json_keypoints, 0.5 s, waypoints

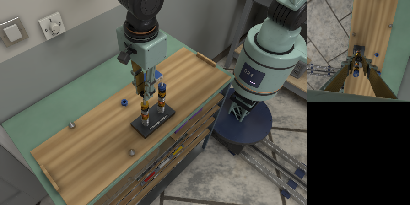R 810 -122 240, 0 0 -100, 0 -100 0, 28. Camera 1145 269 858, -42 -43 -80, -72 69 0
{"arm": {"points": [810.6, -121.5, 360.3, 810.2, -97.5, 240.3, 810.3, -145.6, 240.3]}}

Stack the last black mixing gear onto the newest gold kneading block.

{"arm": {"points": [810.4, -120.9, 321.6, 809.8, -100.8, 201.5, 811.0, -142.3, 201.7]}}
